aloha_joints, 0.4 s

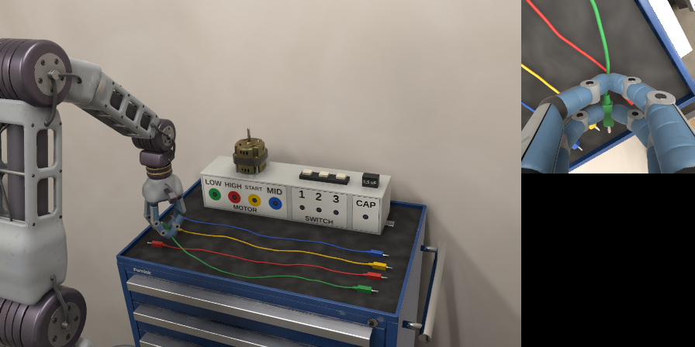R joints 0 10 123 0 48 -143, 700 5 54, -1 1 -100, -81 59 1, 0, tips 18 -3 147, 18 5 148, -18 9 146, -18 -11 146. Torso joints 402. Camera -199 -690 737, 81 39 -44, 40 -91 -6
[-0.009, 0.179, 2.141, 0.007, 0.830, -2.503, 0.00, 0.018, -0.003, 0.147, 0.018, 0.005, 0.148, -0.018, 0.009, 0.146, -0.018, -0.011, 0.146, 0.402]

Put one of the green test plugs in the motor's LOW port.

[0.017, 0.278, 1.985, 0.002, 0.887, -1.955, 0.00, 0.018, 0.033, 0.118, 0.018, -0.046, 0.099, -0.018, -0.038, 0.105, -0.018, 0.037, 0.106, 0.402]
